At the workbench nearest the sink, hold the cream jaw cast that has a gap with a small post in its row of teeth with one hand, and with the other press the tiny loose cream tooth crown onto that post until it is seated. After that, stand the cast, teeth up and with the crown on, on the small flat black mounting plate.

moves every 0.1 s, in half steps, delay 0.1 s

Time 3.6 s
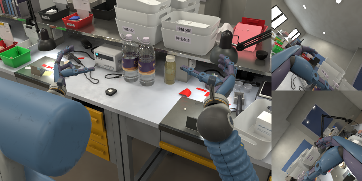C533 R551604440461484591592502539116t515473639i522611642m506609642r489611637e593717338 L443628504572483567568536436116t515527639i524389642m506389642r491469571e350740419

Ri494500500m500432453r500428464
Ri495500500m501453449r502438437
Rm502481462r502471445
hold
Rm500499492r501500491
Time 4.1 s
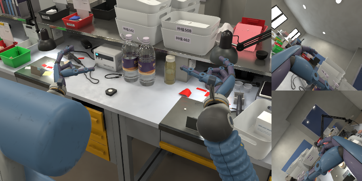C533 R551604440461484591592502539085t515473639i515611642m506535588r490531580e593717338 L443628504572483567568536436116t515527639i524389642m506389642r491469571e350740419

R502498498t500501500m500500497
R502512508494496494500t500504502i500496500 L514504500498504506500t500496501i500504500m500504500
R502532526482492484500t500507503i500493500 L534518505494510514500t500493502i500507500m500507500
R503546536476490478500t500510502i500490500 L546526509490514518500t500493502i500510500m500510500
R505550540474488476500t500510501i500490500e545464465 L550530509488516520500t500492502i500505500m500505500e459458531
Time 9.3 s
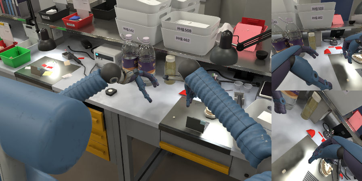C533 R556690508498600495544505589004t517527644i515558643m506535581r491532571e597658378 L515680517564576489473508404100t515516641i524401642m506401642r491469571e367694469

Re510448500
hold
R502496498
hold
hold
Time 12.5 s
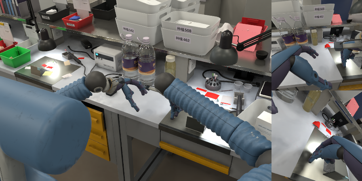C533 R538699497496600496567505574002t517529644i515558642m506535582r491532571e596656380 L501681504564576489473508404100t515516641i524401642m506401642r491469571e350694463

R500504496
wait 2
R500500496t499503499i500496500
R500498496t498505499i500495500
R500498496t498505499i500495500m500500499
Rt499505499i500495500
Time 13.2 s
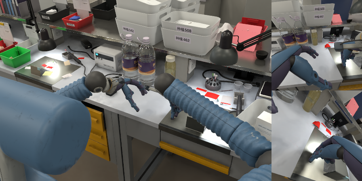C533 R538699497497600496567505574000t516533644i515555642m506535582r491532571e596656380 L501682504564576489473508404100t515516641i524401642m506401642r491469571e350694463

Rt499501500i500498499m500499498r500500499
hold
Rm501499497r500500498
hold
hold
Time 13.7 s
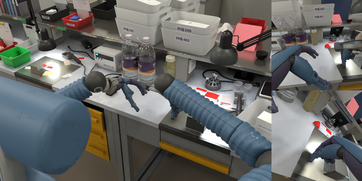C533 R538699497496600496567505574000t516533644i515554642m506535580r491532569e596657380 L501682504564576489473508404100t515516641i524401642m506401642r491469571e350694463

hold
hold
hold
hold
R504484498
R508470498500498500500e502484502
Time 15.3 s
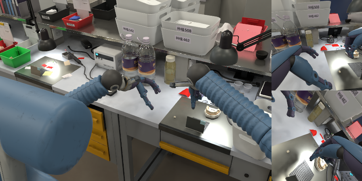C533 R560686498502600500520500598000t517535644i515548643m507535581r491532570e609649365 L518683508564576489473508404100t515516641i524401642m506401642r491469571e368697467

R498494498500500500500r500500498 L498496498
R502496496 L500496496
R500498498m500499498 L500498498
R500498498
L500496498
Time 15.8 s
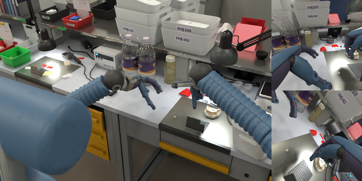C533 R560686498502600500520500598000t516536644i515549643m506535580r491532568e609649365 L518683508564576489473508404100t515516641i524401642m506401642r491469571e369698467

hold
R490498496500504500500t498502499 L492496496
R468500493498516502500t498498500i500502499m500500499r500500501 L470496491
R450504493496526504500t498493501i500506500m500499500r500500502 L452494489
R442510493496528504500t498490501i500508500 L446492489
R444516493498528504500 L446494489
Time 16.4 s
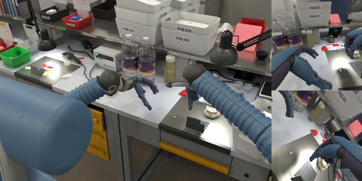C533 R553687497500600498532502595000t516533644i515552642m506534581r491532570e605650369 L511682507564576489473508404100t515516641i524401642m506401642r491469571e360697465

R448522491496528504500t499494500m500501500 L448494487
R458520493496524502500t499496499e473508532 L456494487
R476510496m500501500 L476494494
Rm500501500
Rt499497499
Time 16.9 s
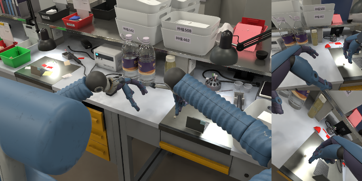C533 R542692496498600495549505587002t516529644i515557643m506534581r491532570e601652375 L501682505564576489473508404100t515516641i524401642m506401642r491469571e351695463

R502496496 L502496496
hold
R500496498 L500496498
hold
hold
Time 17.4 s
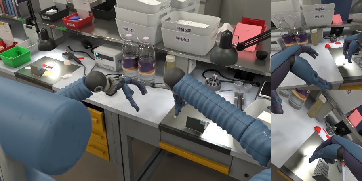C533 R542692496498600495549505587001t516530644i515557643m506534581r491532570e601652375 L501682505564576489473508404100t515516641i524401642m506401642r491469571e351695463

R494508502500500502500t499497499i500499500
R488518504498500502500t499494499i500502500
R486524506496500502500
R486520506496500502500
R490516502
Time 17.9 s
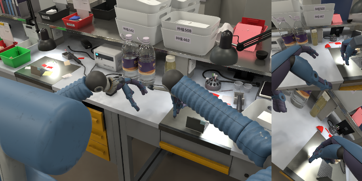C533 R539697498496600493549508587002t517530644i515559643m506534581r491532570e599655377 L501682505564576489473508404100t515516641i524401642m506401642r491469571e351695463

R496510500
R500506498
R500506498
hold
hold
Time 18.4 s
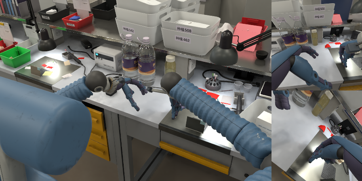C533 R539699498496600493549508587002t517529644i515558642m506534581r491532570e598656377 L501682505564576489473508404100t515516641i524401642m506401642r491469571e351695463

Rt499502499i500498500
Rt499505498i500495500
hold
Rt498504498i499495500
Rt498500499i500499499
R500500496m500500499r500500499
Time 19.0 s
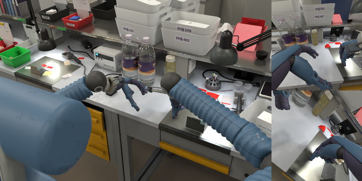C533 R539699498496600493549508587000t517537643i515556643m506535581r491532570e598656377 L501682505564576489473508404100t515516641i524401642m506401642r491469571e351695463

Rm500500498
Rt498499500m500499497r500500498
hold
hold
hold
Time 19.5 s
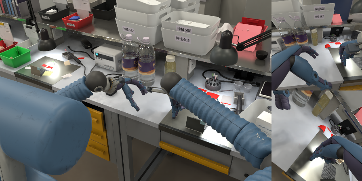C533 R539699498496600493549508587000t517536643i515556642m506535580r491532568e598656377 L501682505564576489473508404100t515516641i524401642m506401642r491469571e351695463

hold
hold
hold
hold
hold
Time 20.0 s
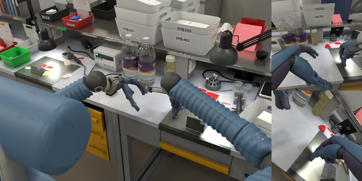C533 R539699498496600493549508587000t516536643i515556642m506535580r491532568e598656377 L501682505564576489473508404100t515516641i524401642m506401642r491469571e351695463

hold
Ri500499500
hold
hold
R500496496
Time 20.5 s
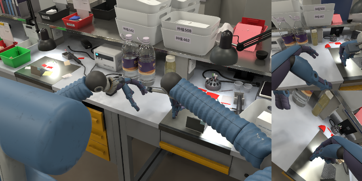C533 R539699498496600493549508587000t516536643i515556642m506535580r491532568e598656377 L501682505564576489473508404100t515516641i524401642m506401642r491469571e351695463

R500494496
R500490498
R500488498
R500484498
R500484496
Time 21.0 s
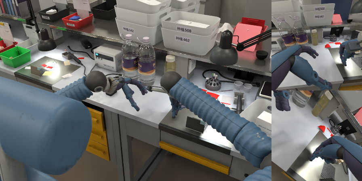C533 R539698498496600493549509587000t516536643i515556642m506534580r491532568e598655377 L501682505564576489473508404100t515516641i524401642m506401642r491469571e351695463

R500488498
R502492498
hold
hold
hold
R504484498
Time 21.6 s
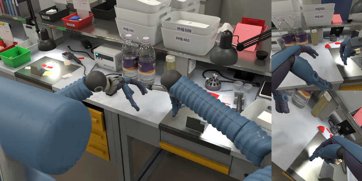C533 R539697498496600493549508587000t516536643i515556642m506534580r491532568e598655377 L501682505564576489473508404100t515516641i524401642m506401642r491469571e351695463

R508472498502498500500e502486500
R522464496506488496500
R536464495512478492500
R548468495514470490500
R552470495512468488500 L508498498
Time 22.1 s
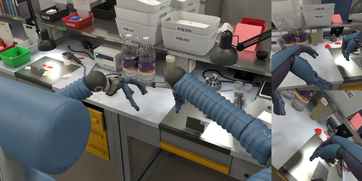C533 R545690498500600498539502592000t516536643i515556642m506534580r491532568e604651372 L501682505564576489473508404100t515516641i524401642m506401642r491469571e351695463

R554478497508466490500 L538500507
R556486499506466492500e527494464 L572502515
R560492499504464492500 L592502518
R558492497502464492500 L594502518e598510522
R556492497502464492500 L592502518e594506518
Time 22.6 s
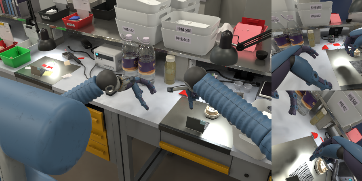C533 R560686499509599506507493600000t516536643i515556642m506534580r491532568e611649362 L516683508564576488473508404100t515516641i524401642m506401642r491469571e369698467

R556492499502464492500 L592502516e596506514
R550494499498464496500 L592504508e596508510
R542498499492466500500 L592508498e592510504
R538496499490466502500 L590512488e590512500
R536496501488466504500 L590512480e588510495
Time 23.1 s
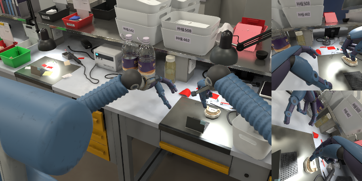C533 R572686499511599507478496597000t516536643i515556642m506534580r491532568e614648357 L539685511564576488473508404100t515516641i524401642m506401642r491469571e388699470

R534500501488464504500 L588516475e586510491
R532498501488464502500 L588512475e586508489
R530496501488466502500 L586514477e584508489
R526498502488466502500 L582514477e580506487
R528496502490466504500 L570512481e570502487
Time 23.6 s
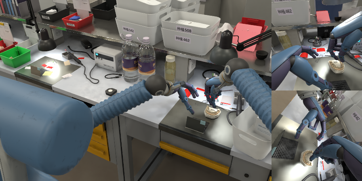C533 R582686499507600498445505583000t516536643i515556642m506534580r491532568e611648363 L565690505564576489473508404100t515516641i524401642m506401642r491469571e415701467

R528494500492470504500 L556504485
R518496498494482502500 L530502491
hold
L496496500
hold
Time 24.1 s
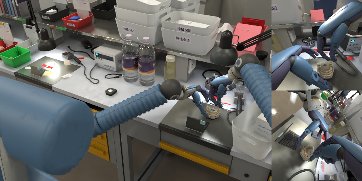C533 R587686499505600494431508572000t516536643i515556642m506534580r491532568e608648367 L575692503564576489473508404100t515516641i524401642m506401642r491469571e422701466

hold
hold
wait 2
R496496502 L494496500
L494496502
hold
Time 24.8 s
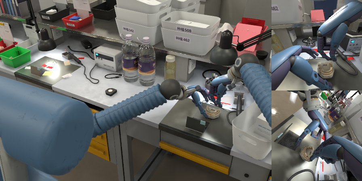C533 R587686499505600494431508572000t516536643i515556642m506534580r491532568e608648367 L575692503564576489473508404100t515516641i524401642m506401642r491469571e421701466

R498496498
hold
Li500501500m500501500
L504502496t500497500i500504500m500504500
L510508492t500496500i500505500m500505500
L516514488t500496502i500505500m500505500
L518514488t500497501i500505500m500505500
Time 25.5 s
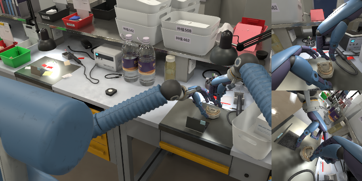C533 R587686499505600494431508572000t516536643i515556642m506534580r491532568e608648367 L576694502564576489473508404094t515514642i524405642m506404642r491469571e422702465

L516514488t500498500i500505500m500505500
L512510490t500497498i500505500m500505500
L506508494t500496499i500505500m500505500
L502508496i500505500m500505500
Lt500494499i500505500m500505500
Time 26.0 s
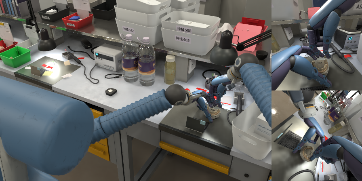C533 R587686499505600494431508572000t516536643i515556642m506534580r491532568e608648367 L580698500564576489473508404082t515510642i524413642m506413642r491469571e425704463

L498500498t500496500i500505500m500505500
Lt500496501i500505500m500505500
Lt500495501i500505500m501505500
Lt499500500i500505500m501500500
Li500505500m500499500
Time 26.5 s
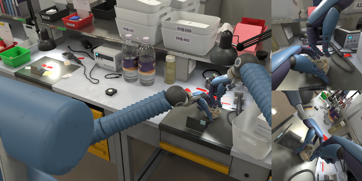C533 R587686499505600494431508572000t516536643i515556642m506534580r491532568e608648367 L580699500564576489473508404069t515504642i524421642m506419642r491469571e425704463

Lt500497501i500501500m500502500
Lt500486503i499505499m500508498r500499497
Lt501475504i499509498m500512497r500500496
Lt501472504i498513497m499514496r500500496
Lr500500496
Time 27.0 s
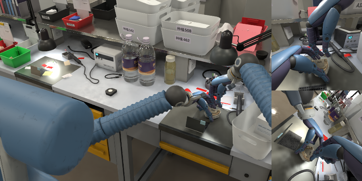C533 R587686499505600494431508572000t516536643i515556642m506534580r491532568e608648367 L580699500564576489473508404065t515501643i524422642m507419642r491468568e425704463

Lt500474503i499516497m499516496r500499496
Lm500516496
R496500496 Lr500499497
R494506492 Lr500499497
R494508488
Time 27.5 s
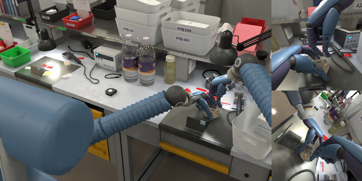C533 R587686499505600494431508572000t516536643i515556642m506534580r491532568e608648367 L580699500564576489473508404064t515500643i524422642m506420642r491467563e425704463

R494508488 Lr500499497
R496506490
R498506494
R498504498 Lt501475503i498515497r499498499
R498504498
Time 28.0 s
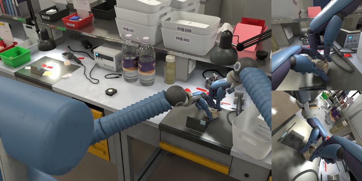C533 R586689497505600494431508572000t516536643i515556642m506534580r491532568e609650364 L580699500564576489473508404064t515500643i524422642m506420642r491466559e425704463

R496504498
R498504498
R498504500
R498504500
hold
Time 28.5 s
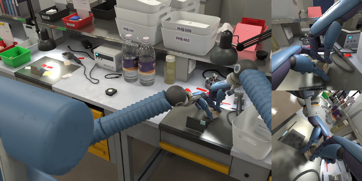C533 R586692497505600494431508572000t516536643i515556642m506534580r491532568e609652364 L580699500564576489473508404063t515499644i524422642m506420642r490464558e425704463

hold
Rt499501500
hold
hold
Rt499500500
Rt499500500i500499500m500500499
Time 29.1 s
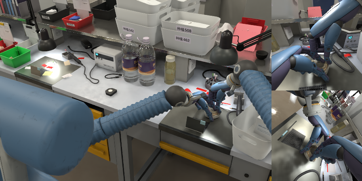C533 R586692497505600494431508572000t517536644i515556642m506534580r491532568e609652364 L580699500564576489473508404063t515499644i524422642m506420642r490464558e425704463

Rt500499500i500501500m500500499
Rm500500499
Rt500499500i500502500m500500499
Rt499498500i500502500m500500499
Rt499495501i500504500m500500499
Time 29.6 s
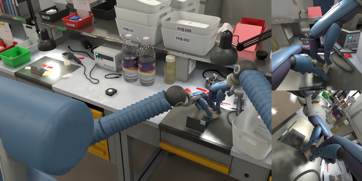C533 R586692497505600494431508572000t517535644i515557642m506534580r491532568e609652364 L580699500564576489473508404063t515499644i524422642m506420642r490464558e425704463

Rt499491501i500504500m501500500r500500501 Lt501476503m499515497
Rt498490500
Rt498492500i499500500r500500502
Rm500501500
Ri500498500
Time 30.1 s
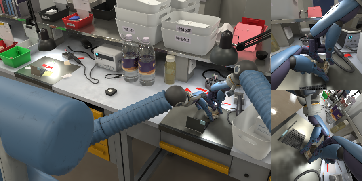C533 R586692497505600494431508572006t517526644i515561642m507533581r491532570e609652364 L580699500564576489473509404063t515499644i524422642m506420643r490464558e425704463

Rt498497500i500498500
R496492500i500498500
R496488500t498498499
R496482502t499498499m500501500
R496482500
Rm499501501 Lt500477502
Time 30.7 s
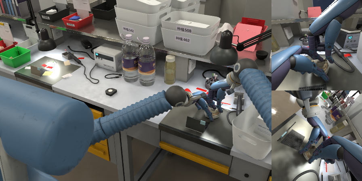C533 R586689497505600494431508572003t517528644i515560642m507533581r491532570e609651365 L580699500564576489473509404063t515499644i524422642m506420643r490464558e425704463

hold
hold
R498496500t499500499m500501500
R500496502t499504498i500496500
Rt499505498i500495500
Rt498505498i500495500
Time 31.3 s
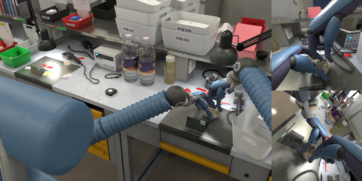C533 R586689497505600494431508572000t517532644i515559642m506534581r491532570e609651365 L580699500564576489473509404064t515500643i524422642m506419643r490464558e425704463

Rt498503499i500494500
Ri500495500
Ri500494499
Ri500494499
Ri500494499
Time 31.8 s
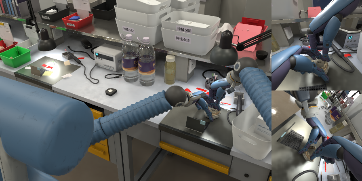C533 R586689497505600494431508572000t516539643i515552643m506535581r491532570e609651365 L580699500564576489473509404064t515500643i524422642m506419643r490464558e425704463

Ri500494499
Rt499504499i501496498m500500499
Rt499505499i501495498m500500497r500500497
Rr500500496
R496500498m500500497
R498504498m500500497r500501497
